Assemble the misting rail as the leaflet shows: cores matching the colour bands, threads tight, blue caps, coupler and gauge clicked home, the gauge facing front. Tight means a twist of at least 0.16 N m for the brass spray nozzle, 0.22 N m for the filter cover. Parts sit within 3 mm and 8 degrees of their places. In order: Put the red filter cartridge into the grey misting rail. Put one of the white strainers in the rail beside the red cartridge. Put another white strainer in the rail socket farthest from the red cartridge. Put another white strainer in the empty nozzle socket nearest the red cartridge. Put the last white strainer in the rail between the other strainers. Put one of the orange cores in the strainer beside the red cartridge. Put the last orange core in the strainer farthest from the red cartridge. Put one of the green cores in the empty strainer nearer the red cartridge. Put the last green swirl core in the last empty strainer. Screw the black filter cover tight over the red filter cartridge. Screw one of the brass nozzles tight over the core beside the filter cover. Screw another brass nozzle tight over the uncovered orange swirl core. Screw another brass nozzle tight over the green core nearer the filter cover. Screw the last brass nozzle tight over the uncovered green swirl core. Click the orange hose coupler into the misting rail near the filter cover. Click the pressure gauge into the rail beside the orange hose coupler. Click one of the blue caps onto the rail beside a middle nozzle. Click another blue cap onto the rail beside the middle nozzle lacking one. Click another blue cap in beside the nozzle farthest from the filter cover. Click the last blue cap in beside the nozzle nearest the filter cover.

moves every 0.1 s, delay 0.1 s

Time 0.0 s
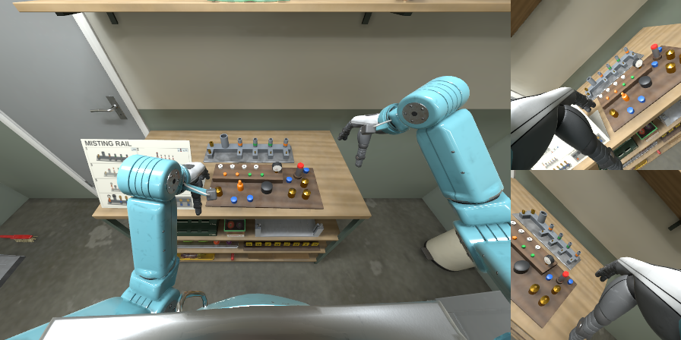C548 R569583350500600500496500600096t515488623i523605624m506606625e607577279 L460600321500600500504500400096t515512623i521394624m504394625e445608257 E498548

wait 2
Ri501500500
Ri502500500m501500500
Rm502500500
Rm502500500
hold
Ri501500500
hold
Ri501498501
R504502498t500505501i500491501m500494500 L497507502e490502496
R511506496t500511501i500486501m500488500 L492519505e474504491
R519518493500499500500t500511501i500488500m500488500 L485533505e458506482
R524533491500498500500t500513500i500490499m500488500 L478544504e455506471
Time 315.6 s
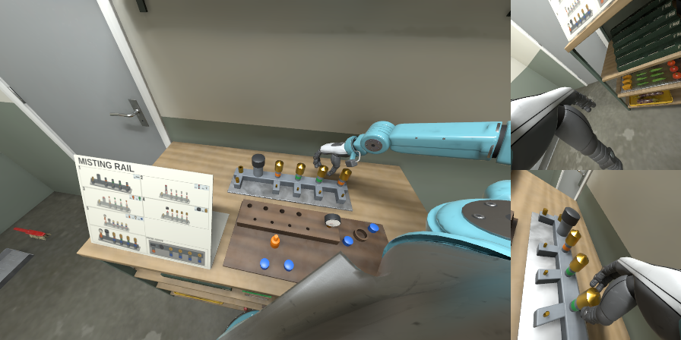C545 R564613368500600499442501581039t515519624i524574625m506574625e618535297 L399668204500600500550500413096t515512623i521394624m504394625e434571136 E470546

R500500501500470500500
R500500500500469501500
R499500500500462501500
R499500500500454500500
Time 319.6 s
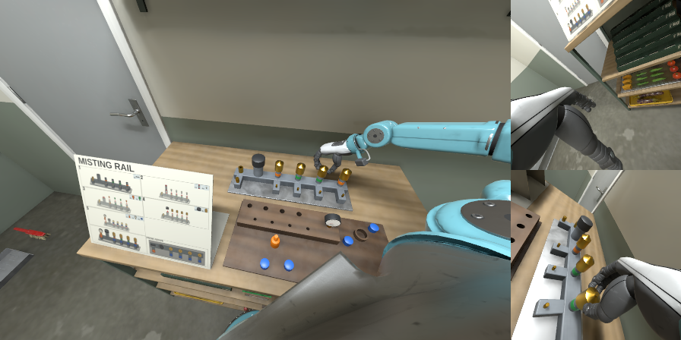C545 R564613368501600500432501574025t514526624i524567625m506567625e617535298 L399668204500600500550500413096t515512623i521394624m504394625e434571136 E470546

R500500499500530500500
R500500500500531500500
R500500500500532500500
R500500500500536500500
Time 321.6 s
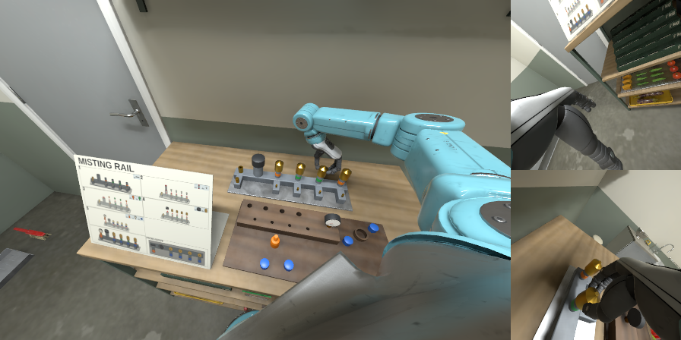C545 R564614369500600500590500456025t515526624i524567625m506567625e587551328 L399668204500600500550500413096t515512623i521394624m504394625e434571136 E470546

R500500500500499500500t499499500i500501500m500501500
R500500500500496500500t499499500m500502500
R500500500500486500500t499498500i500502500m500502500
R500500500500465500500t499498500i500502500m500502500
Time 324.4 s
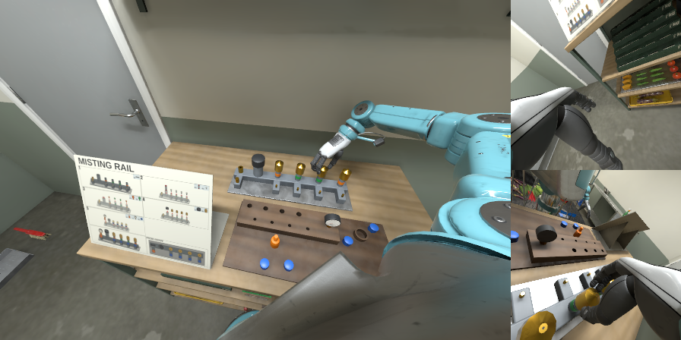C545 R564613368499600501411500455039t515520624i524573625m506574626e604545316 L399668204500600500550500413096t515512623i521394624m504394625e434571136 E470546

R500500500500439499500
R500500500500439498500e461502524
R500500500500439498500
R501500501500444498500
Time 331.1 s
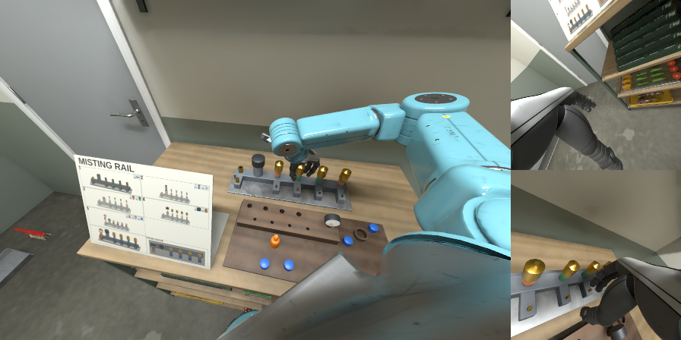C545 R537604351501600501588499547040t515519624i524574625m507574625e582543331 L399668205500600500550500413096t515512623i521394624m504394625e434571136 E470546

R489526492500494501500
R496514497
hold
hold
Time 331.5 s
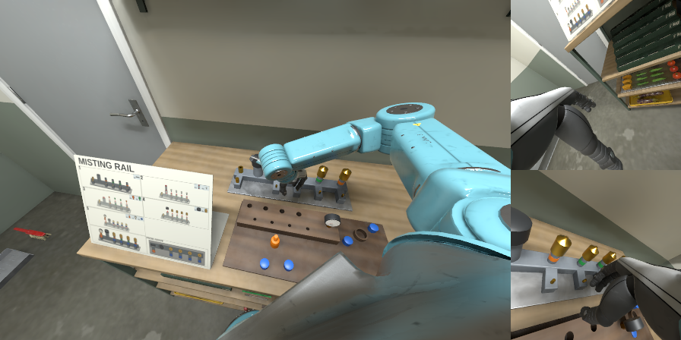C545 R529617345500600500581500559040t515519624i524574625m507574625e577549333 L399668205500600500550500413096t515512623i521394624m504394625e434571136 E470546

R500500500500499500500
R500500500
B500501498
B500507490
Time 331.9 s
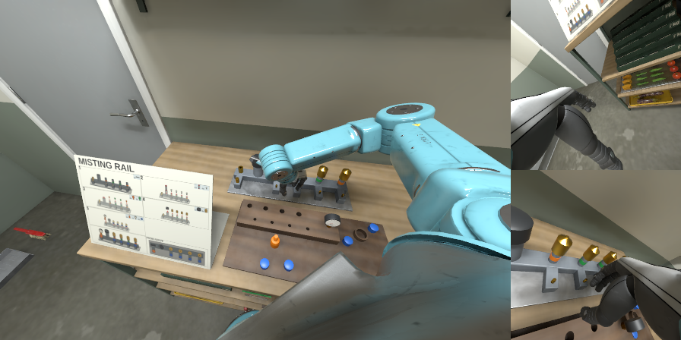C545 R529617345500600500581500559040t515519624i524574625m507574625e577549333 L399668204500600500550500413096t515512623i521394624m504394625e434571136 E470546

B502517477
B504528462
B506538450
B507545440
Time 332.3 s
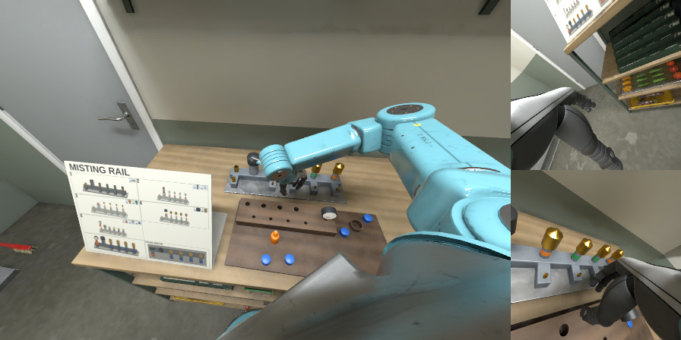C545 R529617345500600500581500559040t515519624i524574625m507574625e577548335 L399668204500600500550500413096t515512623i521394624m504394625e438571135 E470546

B509550432
B510552428
B510553428
B509551430
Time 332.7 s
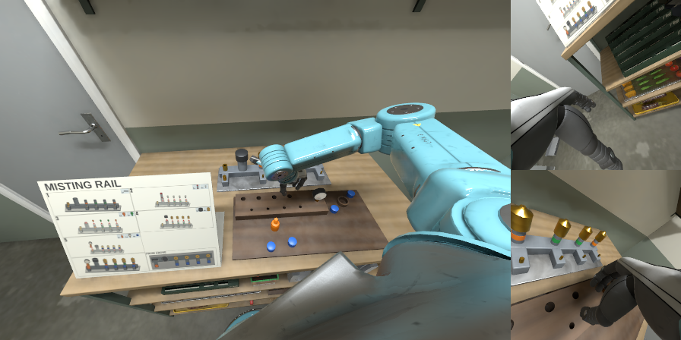C545 R529617345500600500581500559040t515519624i524574625m507574625e577548336 L399668205500600500550500413096t515512623i521394624m504394625e440571135 E470546

B508547435
B507541444
B505533455
B503523468
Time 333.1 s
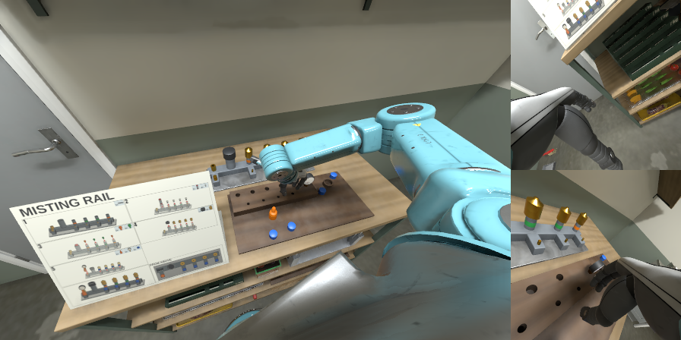C545 R529617345500600500581500559040t515519624i524574625m507574625e577549335 L399668205500600500550500413096t515512623i521394624m504394625e438571135 E470546

B502513482
hold
hold
hold
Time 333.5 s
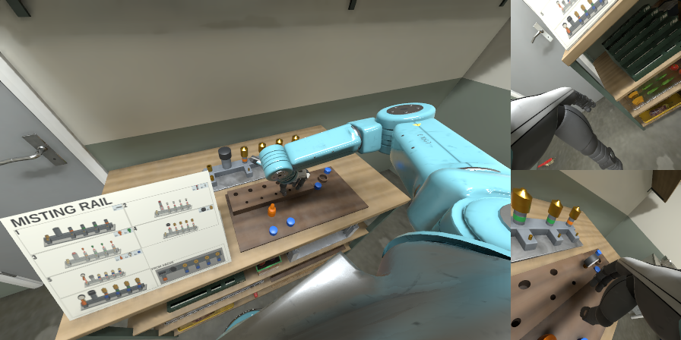C545 R529617345500600500581500559040t515519624i524574625m507574625e577548333 L399668205500600500550500413096t515512623i521394624m504394625e434571136 E470546

hold
hold
hold
hold
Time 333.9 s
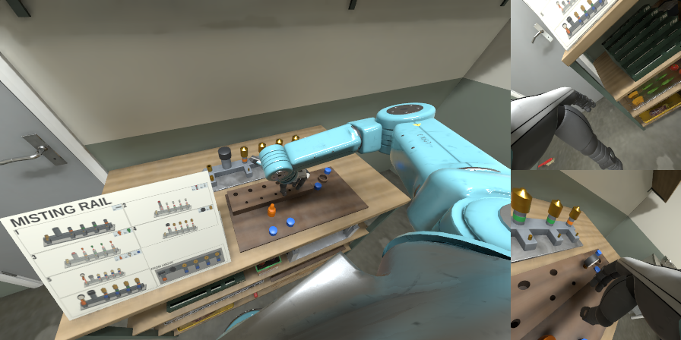C545 R529617345500600500581500559040t515519624i524574625m507574625e577548333 L399668205500600500550500413096t515512623i521394624m504394625e434571136 E470546

R492494495t500501500i500499500
R481489488t500503500i500498500m500498500
R469492481500499500500t500501500i500499500m500499500e467499510
R463500477t500505500i499498500m500498500e455494512
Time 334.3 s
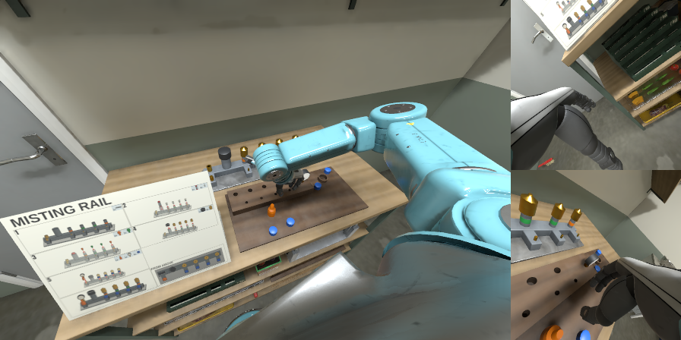C545 R524614342500600500581500559037t515521624i524573625m507573625e574549334 L399668205500600500550500413096t515512623i521394624m504394625e434571136 E470546

R470509482t500499500i500501500m500501500e460494509
R483516490e475501504
R493515495i500501500
R498509498
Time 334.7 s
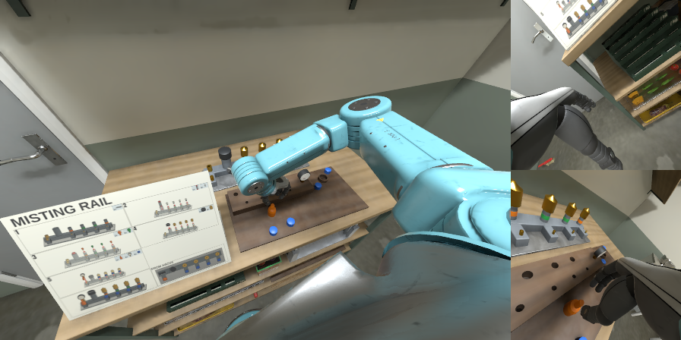C545 R514618336500600500580499560038t515521624i524573625m507573625e559547338 L399668204500600500550500413096t515512623i521394624m504394625e434571136 E470546

hold
R500501500
hold
hold
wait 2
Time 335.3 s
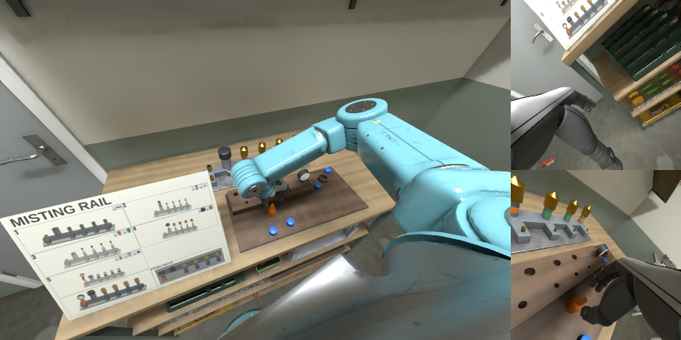C545 R513619335500600500580500560038t515520624i524573625m507574625e557549337 L399668204500600500550500413096t515512623i521394624m504394625e434571136 E470546

R500500501
hold
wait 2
R501506500
R501512501
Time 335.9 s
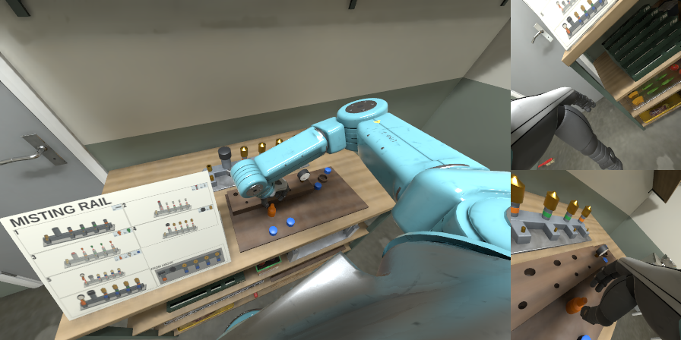C545 R513619336500600500580500560038t515520624i524573625m507574625e558549337 L399668204500600500550500413096t515512623i521394624m504394625e434571136 E470546

R501519501
R500522500
R499524499
R500523500
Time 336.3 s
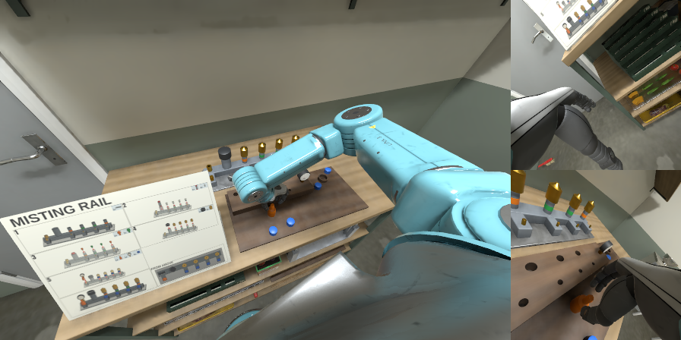C545 R514627336500600500580500560038t515520624i524573625m507574625e557553337 L399668204500600500550500413096t515512623i521394624m504394625e434571136 E470546

R500517500
R500509500
Re498498500
R500501500
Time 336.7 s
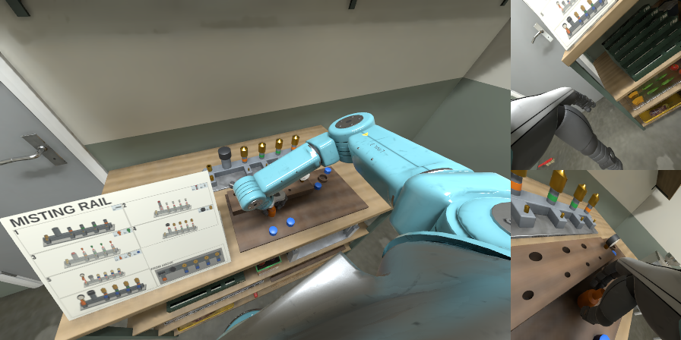C545 R513634336500600500580500560038t515520624i524573625m507574625e556557336 L399668204500600500550500413096t515512623i521394624m504394625e434571136 E470546

hold
hold
Rt500502500i500498500m500498500
R500500499500499500500t500504500i500496500m500496500
hold
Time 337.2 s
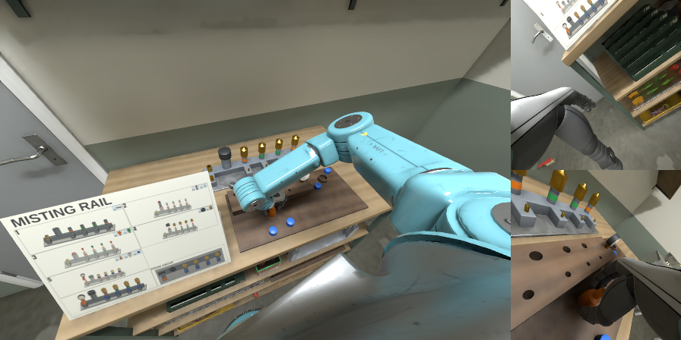C545 R513634336500600500580500560038t515520624i524573625m507574625e555556336 L399668205500600500550500413096t515512623i521394624m504394625e434571136 E470546

R500500500500500500500i500496500m500496500
Rt500502500i500496500m500496500
Rt500502500i500496500m500496500
Rt500502500i500496500m500496500
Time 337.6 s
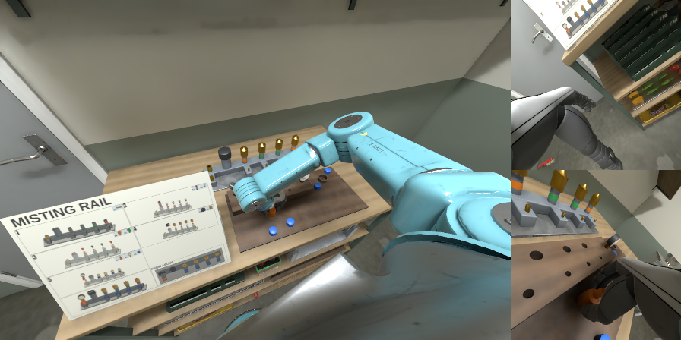C545 R513634336500600500580500560029t515524624i524568625m507568625e555556336 L399668205500600500550500413096t515512623i521394624m504394625e434571136 E470546

R499498500t500502500i500496500m500496500
R499488500500497500500t500498500i500496500m500498500
R498475501500493500500t500502500i500499500m500499500
R495462503500487500500t501509499i500498499m499497499
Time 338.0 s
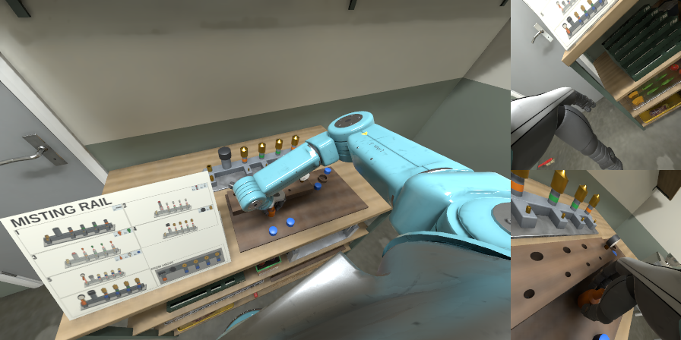C545 R513632336500600500579500561026t515524624i524564625m507565625e555555336 L399668205500600500550500413096t515512623i521394624m504394625e434571136 E470546

R490453506500482500500t501516496i499496498m499494497e506470504
R482451511500477500500t501515496i499494498e504465504
R476454515500473500500t501515496i499492498m500492497
R469460518499470500500
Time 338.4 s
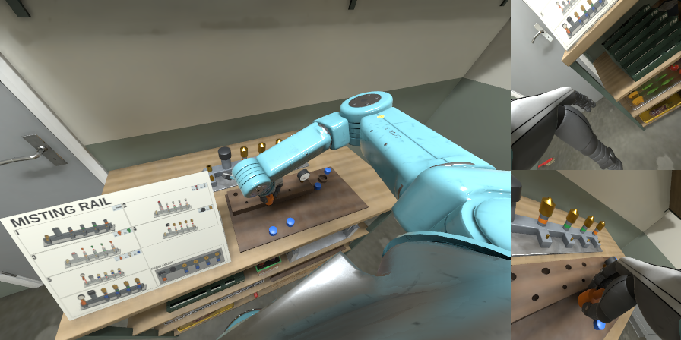C545 R509614338500600500561500579023t516527624i524565625m506565625e558543338 L399668205500600500550500413096t515512623i521394624m504394625e434571136 E470546

R465466521500469500500
R460472524500467500500
R457479525500466500500e494482499
R455486526500465500500
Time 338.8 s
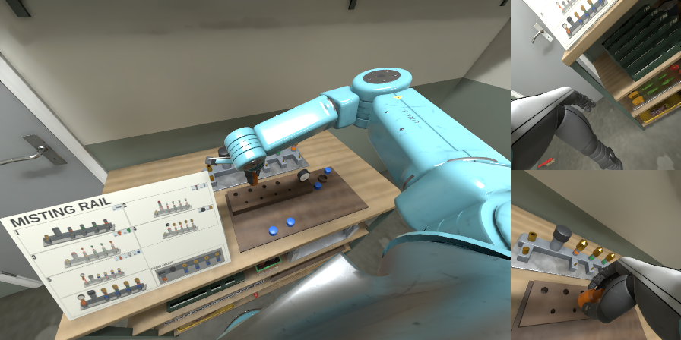C545 R494599347500600500520500598023t516527624i524564625m506564625e558534338 L399668205500600500550500413096t515512623i521394624m504394625e434571136 E470546

R454493527500465501500
R453501528500466501500
R454507528500467501500
R455516526500469501500e479509501
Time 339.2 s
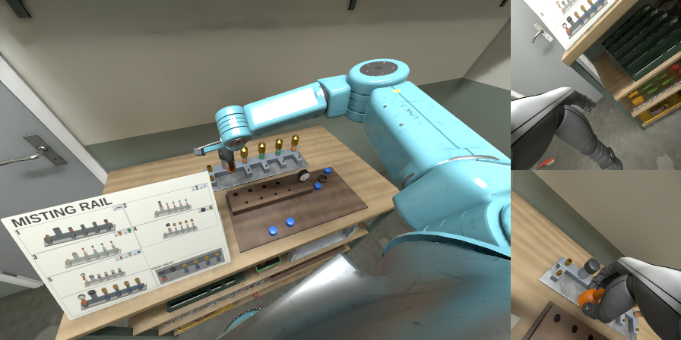C545 R475596358501600499471501596023t516527624i524564625m506564625e554531338 L399668205500600500550500413096t515512623i521394624m504394625e434572136 E470546

R458524525501471501500
R465535521501474501500
R473541517500477501500
R483540510500483501500
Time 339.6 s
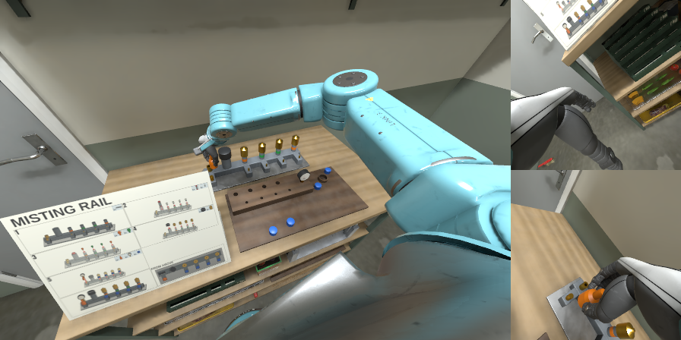C545 R458605368501600500434501575022t516527624i524564625m506564625e543537338 L399668205500600500550500413096t515512623i521394624m504394625e434571136 E470546

R492533505500489501500
R498522501500495501500
R500512500
R500506500
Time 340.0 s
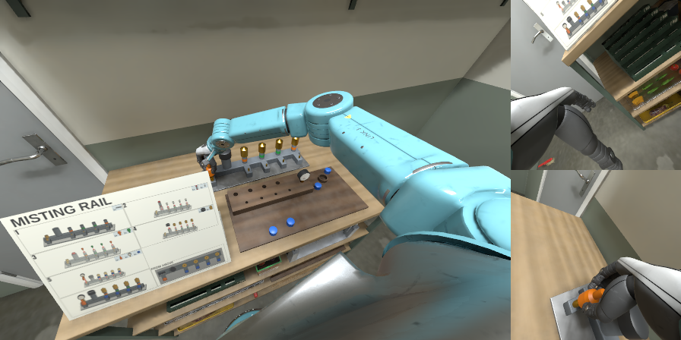C545 R453618371500600500421500562022t516527624i524564625m506564625e538545337 L399668204500600500550500413096t515512623i521394624m504394625e434571136 E470546

hold
hold
hold
R500502500500500499500
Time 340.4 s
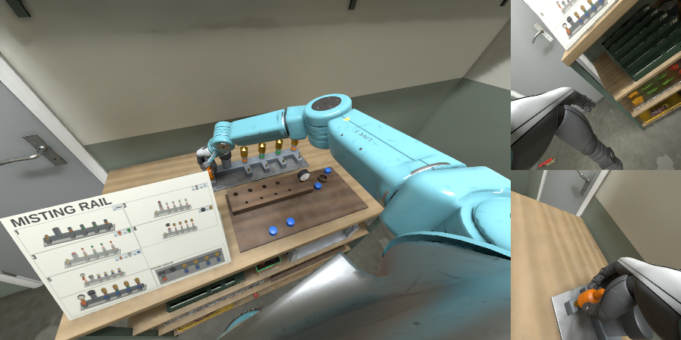C545 R453619371500600500421500562022t516527624i524564625m506564625e538546337 L399668205500600500550500413096t515512623i521394624m504394625e434571136 E470546

R499505500499500498500
R499508499
R499509500
R500506500
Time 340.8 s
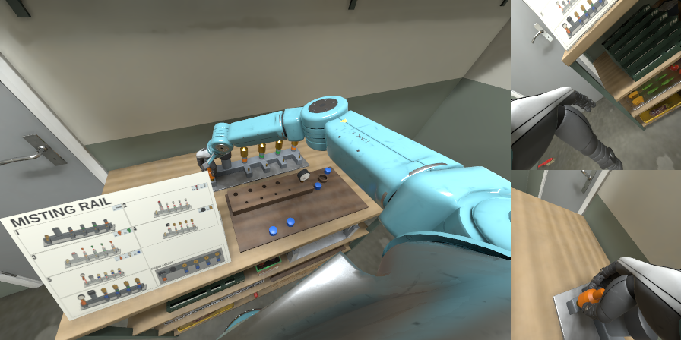C545 R453622371502600499421502562022t516527624i524564625m506564625e537547337 L399668205500600500550500413096t515512623i521394624m504394625e434571136 E470546

hold
R500500500
hold
Rt500519495i498490497m500492497
R500503500t502530489i497485495m499486495e498498500
R500507501t503536485i497482493m499483493
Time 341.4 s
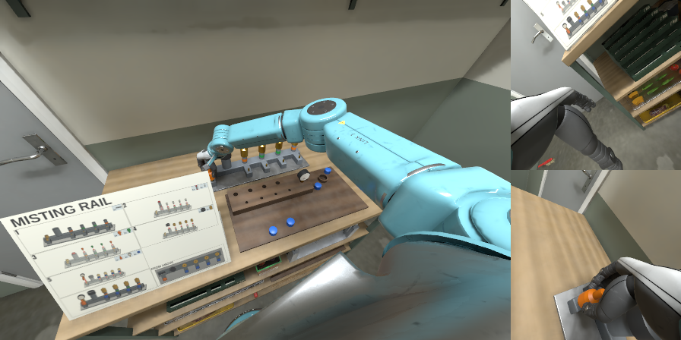C545 R452623371502600499421502562022t515527624i524564625m506564625e536548336 L399668205500600500550500413096t515512623i521394624m504394625e434571136 E470546

R500509501i497481493m499482492
R500508500t504536484
R500505500
hold
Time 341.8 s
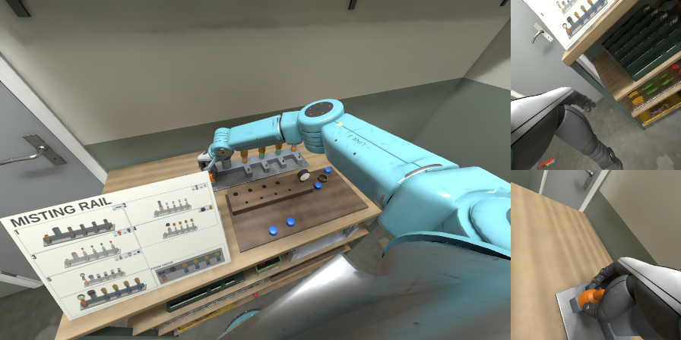C545 R453626371502600499421502562021t515527624i523563625m506563625e535549336 L399668205500600500550500413096t515512623i521394624m504394625e434571136 E470546

R500504501
R500507501
R500510501
R501512501
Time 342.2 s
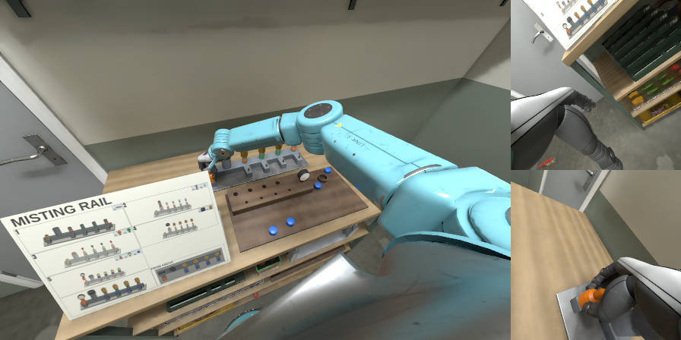C545 R452626371502600499421502562021t515528624i523563625m506563625e535550336 L399668205500600500550500413096t515512623i521394624m504394625e434571136 E470546

R501515501
R501517501
R502515500
hold
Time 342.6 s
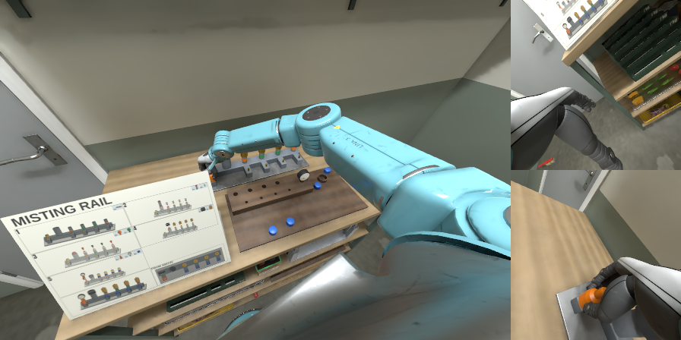C545 R452627372501600500422501562020t514527623i523562624m506561624e534551336 L399668205500600500550500413096t515512623i521394624m504394625e434571136 E470546

R502510500
R502505500
R501500500
R501496500500500499500
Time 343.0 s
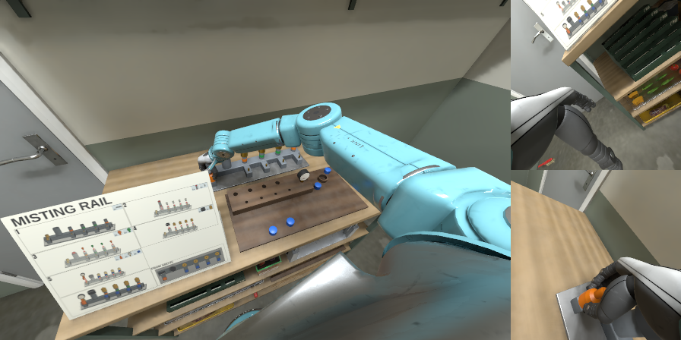C545 R452627372501600500421501562020t514527623i523562624m506561624e534551336 L399668205500600500550500413096t515512623i521394624m504394625e434571136 E470546

R501494500
R501493500
hold
hold
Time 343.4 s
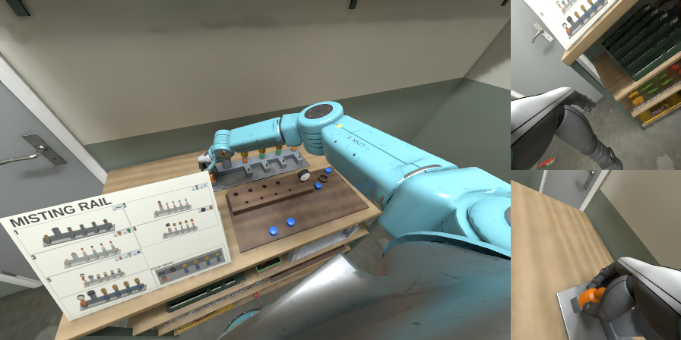C546 R453627371502600499422502562020t515528624i523563625m506562625e535550336 L399668204500600500550500413096t515512623i521394624m504394625e435571135 E470546

R500496501t502519494i499490497m500491496
R500499501500499500500t500499500i500499500m500499500
Ri500501500m500501500
R501498500t500499500i499502500m500502500
R501489500t500499500i499502500m500503500
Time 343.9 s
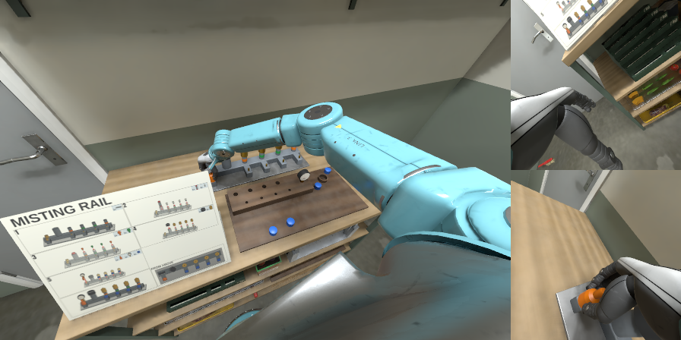C545 R452627371501600500421501561024t515525624i524564625m506563625e535550336 L399668205500600500550500413096t515512623i521394624m504394625e434571136 E470546

R500478500500501500500i500502500m500503500e503484503
R500471499t500495500i500507500m500508500
R502469500t500496500i501507500
R511469500500501500500
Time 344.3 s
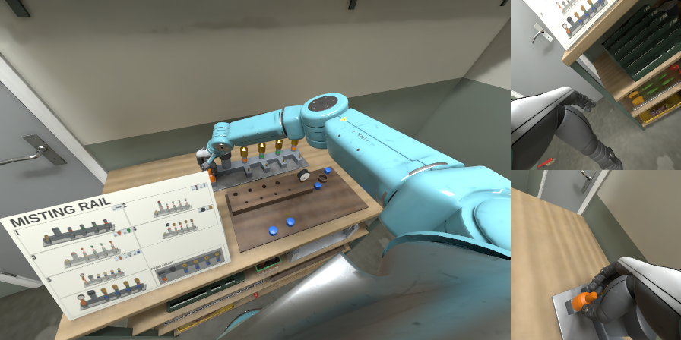C545 R453619371502600500421501562029t515524624i523567625m506567625e537545337 L399668205500600500550500413096t515512623i521394624m504394625e434571136 E470546

R522471499500503500500
R538476499500506500500
R550481499499508500500e547485501
R556486499499509500500e552486497
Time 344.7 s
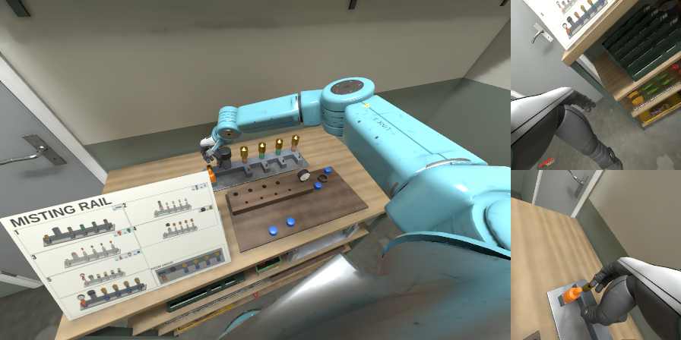C545 R462607371501600500424501565037t515521624i524573625m506573625e548538338 L399668205500600500550500413096t515512623i521394624m504394625e434571136 E470546

R558490499499510500500
R558493499500510500500
R558495499500511500500
R559497499499512499500
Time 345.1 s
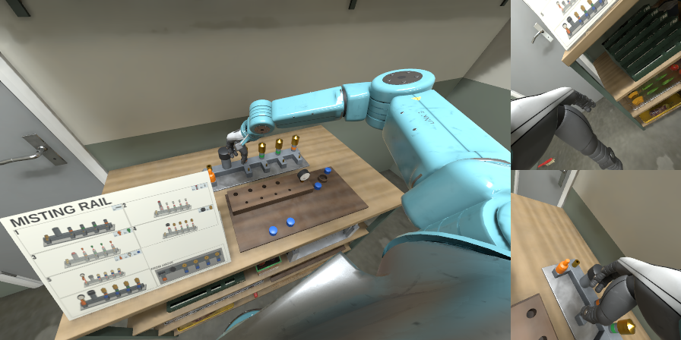C545 R485602371500600500434500575037t515520624i524573625m506573625e570534336 L399668204500600500550500413096t515512623i521394624m504394625e434571136 E470546

R559498499499512499500
R558499499500511500500e546500475
R558501499500511500500
R558503499500511500500
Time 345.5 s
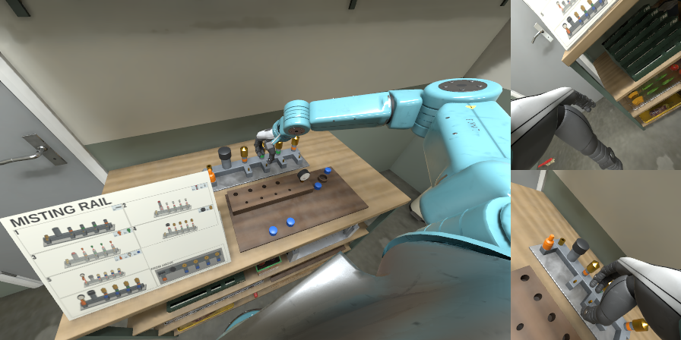C545 R510601370500600500448500585037t515520624i524573625m506573625e591535327 L399668204500600500550500413096t515512623i521394624m504394625e434571136 E470546

R558506499500510499500
R557510499500509500500
R554514499500508500500
R541518499500506500500
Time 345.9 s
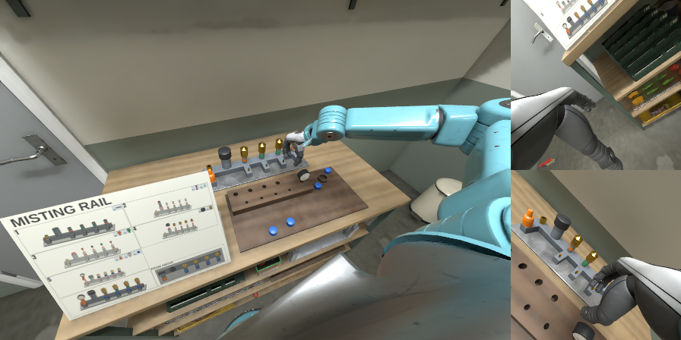C545 R535603370500600500461500592037t515520624i524573625m506573625e607538313 L399668205500600500550500413096t515512623i521394624m504394625e434571136 E470546

R526520499500504499500
R512516500
R504510500
R500505500
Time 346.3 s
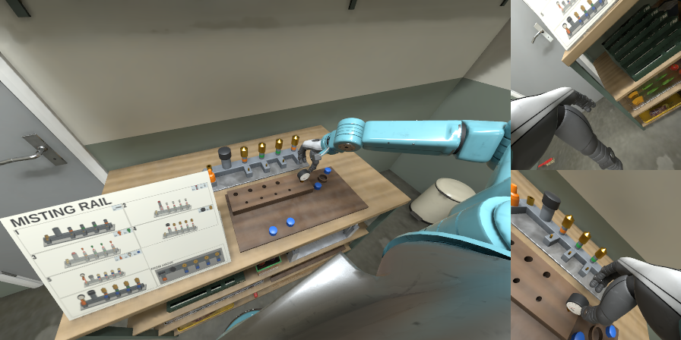C545 R547610370500600500467500594037t515520624i524573625m506573625e613540306 L399668204500600500550500413096t515512623i521394624m504394625e434571136 E470546

hold
hold
hold
R499505500t500501500i500499500m500499500
R499511500t501509499i499495499m500495499
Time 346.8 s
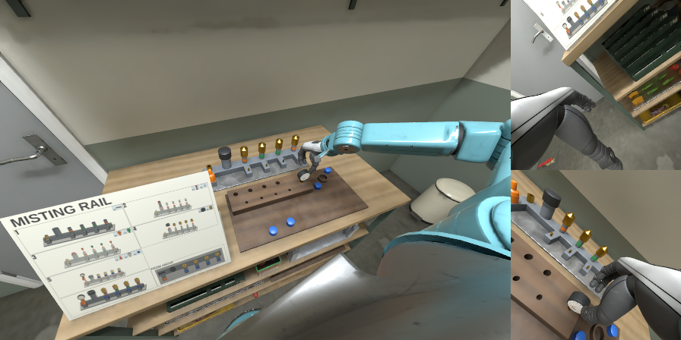C545 R547612370500600500467500594037t515520624i524573625m506573625e612540307 L399668205500600500550500413096t515512623i521394624m504394625e434571136 E470546

R500516500t500502500i500498500m500498500
R500517500t501506499i500497499m500497499
R500518500t501517496i499491499m500492498
R500517500t500502500i500499500m500499500
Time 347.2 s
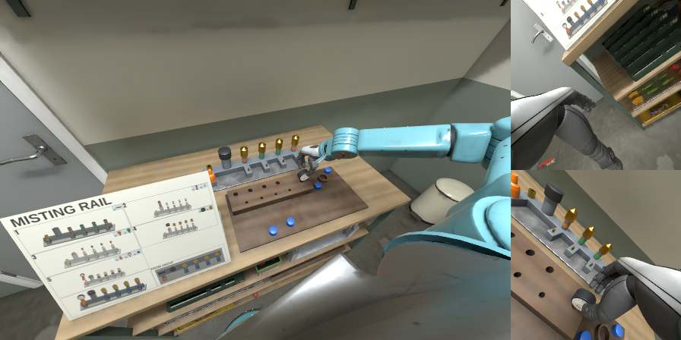C545 R547617370500600500467500594030t515525624i524570625m506570625e611541309 L399668205500600500550500413096t515512623i521394624m504394625e434571136 E470546

R500513500t501510498i499495499m500494499
R500509500t499490503i501504501m500504502
Rt499492502m500503501
Rt499490502i501504501
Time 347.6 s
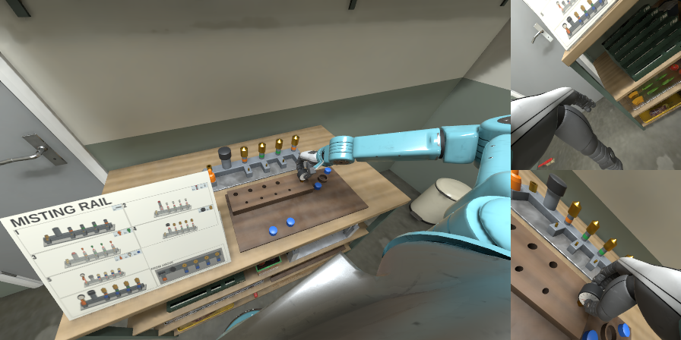C545 R547623370500600500467500594018t516532623i523566624m506565624e609542311 L399668205500600500550500413096t515512623i521394624m504394625e434571136 E470546

Rt500496500
Rt500499500
hold
Rt500503500i500498500m500498500
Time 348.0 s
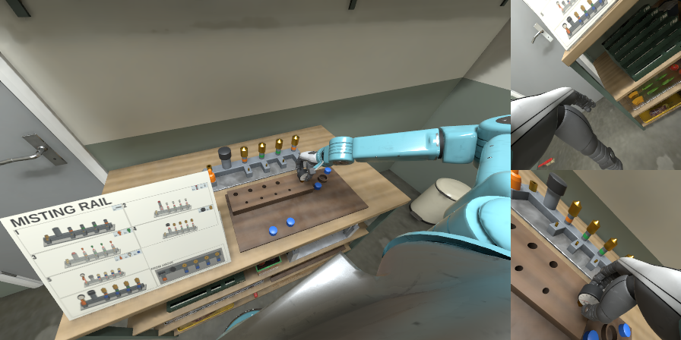C545 R547623370500600500467500594031t515524624i524570625m506569625e609542311 L399668205500600500550500413096t515512623i521394624m504394625e434571136 E470546

Rt500506500i500495500m500495500
R501500500
Rt500505500i500495500m500495500
Rt500504500i500495500m500495500
Rt500504500i500495500m500495500
